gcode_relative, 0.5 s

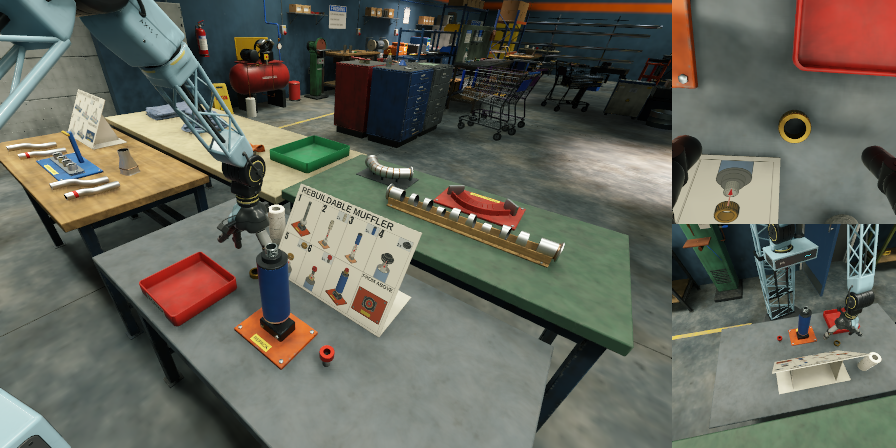R 740 52 104, 0 0 -100, 27 96 0, 137, tips 0 -82 176, 30 122 160, 0 78 178, -30 122 159. Base. Camera 136 -439 702, 79 30 -54, 38 -92 4

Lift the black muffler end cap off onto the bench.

G91 G1 X-42.8 Y-48.5 Z104.1 A0.2 B0.0 C13.4 S104.4
M100 (thumb) 0.0 9.9 -0.6
M100 (middle) 0.0 -17.4 0.0
